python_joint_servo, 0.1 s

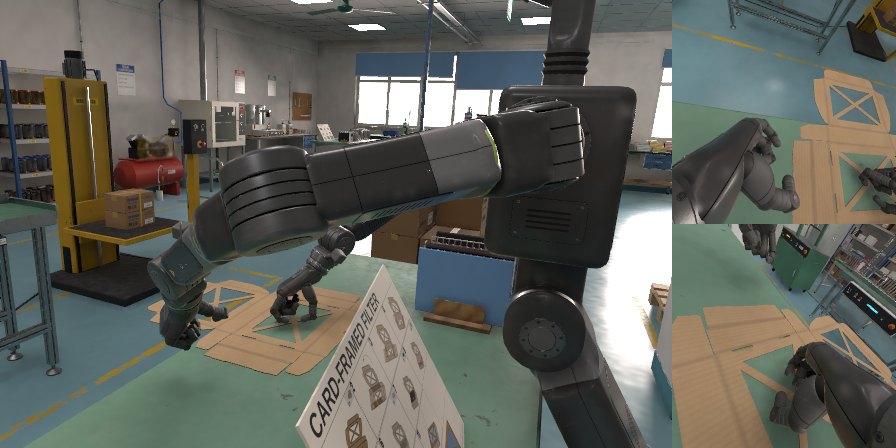R joints 65 29 -100 80 61 -27 30, 491 -46 12, -11 14 -98, 79 61 0, 14, tips 18 26 106, 17 67 108, 6 43 75, -10 40 66, -22 39 60. L joints 77 47 -108 75 115 -29 51, 545 196 97, -17 -76 -62, -84 -23 50, 28, tips 16 -17 107, 16 -77 107, 6 -43 75, -10 -40 66, -21 -39 59. Torso joints 387. Base. Camera -7 856 502, 40 -89 -23, -91 -41 4
right.servo_j([1.127, 0.515, -1.753, 1.402, 1.062, -0.471, 0.525])
right.gripper.move(0.014)
right.move_thumb(0.018, 0.026, 0.106)
right.move_index(0.017, 0.067, 0.108)
right.move_middle(0.006, 0.043, 0.075)
right.move_ring(-0.010, 0.040, 0.066)
right.move_little(-0.022, 0.039, 0.060)
left.servo_j([1.352, 0.813, -1.894, 1.317, 2.003, -0.499, 0.891])
left.gripper.move(0.028)
left.move_thumb(0.016, -0.017, 0.107)
left.move_index(0.016, -0.077, 0.107)
left.move_middle(0.006, -0.043, 0.075)
left.move_ring(-0.010, -0.040, 0.066)
left.move_little(-0.021, -0.039, 0.059)
torso.move(0.387)
base.move(0.000, 0.000, 0.000)

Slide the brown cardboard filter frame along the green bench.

right.servo_j([1.107, 0.494, -1.770, 1.357, 1.055, -0.431, 0.523])
right.move_ring(-0.010, 0.040, 0.067)
left.servo_j([1.352, 0.812, -1.893, 1.316, 2.004, -0.501, 0.889])
left.move_thumb(0.016, -0.016, 0.106)
left.move_index(0.016, -0.076, 0.107)
left.move_little(-0.022, -0.039, 0.059)
